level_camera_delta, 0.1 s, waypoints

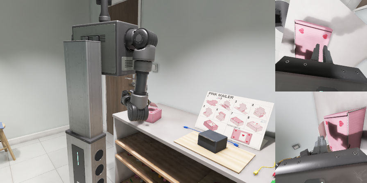R 94 375 1327, 53 41 74, -23 91 -34, 0. L 45 391 1468, 1 100 2, 54 -2 84, 13. Base. Camera 542, 0 22 98, 100 -2 0

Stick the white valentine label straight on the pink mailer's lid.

R476505532499498501501 L501501500500500501500 B500500500
